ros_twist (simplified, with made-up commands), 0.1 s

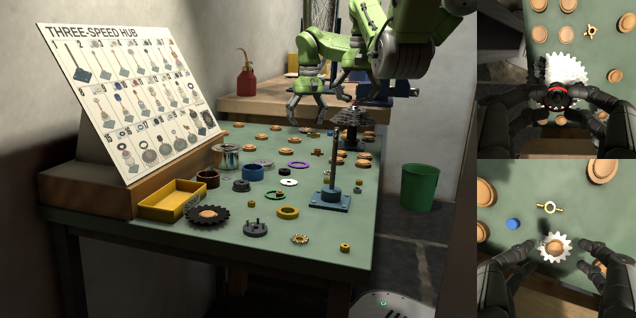R 454 -67 839, -1 0 -100, 67 74 0, 64, tips 19 -40 147, 18 40 146, -18 40 146, -18 -40 146. L 255 -2 931, 0 0 -100, 93 38 0, 23, tips 18 21 130, 18 -19 130, -18 -17 130, -18 19 130. Base. Camera -244 1046 1111, 64 -71 -30, -74 -67 1

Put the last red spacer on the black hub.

right_twist: {linear: {x: 0.000, y: 0.000, z: 0.000}, angular: {x: 0.00, y: 0.00, z: 0.00}}
right_gripper: {position: 0.064}
right_thumb: {thumb_x: 0.000, thumb_y: 0.000, thumb_z: 0.000}
right_index: {index_x: 0.000, index_y: 0.000, index_z: 0.000}
right_middle: {middle_x: 0.000, middle_y: 0.000, middle_z: 0.000}
right_ring: {ring_x: 0.000, ring_y: 0.000, ring_z: 0.000}
left_twist: {linear: {x: 0.000, y: 0.000, z: 0.000}, angular: {x: 0.00, y: 0.00, z: 0.00}}
left_gripper: {position: 0.009}
left_thumb: {thumb_x: 0.000, thumb_y: 0.000, thumb_z: 0.000}
left_index: {index_x: 0.000, index_y: 0.000, index_z: 0.000}
left_middle: {middle_x: 0.000, middle_y: 0.000, middle_z: 0.000}
left_ring: {ring_x: 0.000, ring_y: 0.000, ring_z: 0.000}
cmd_vel: {linear: {x: 0.000, y: 0.000}, angular: {z: 0.00}}
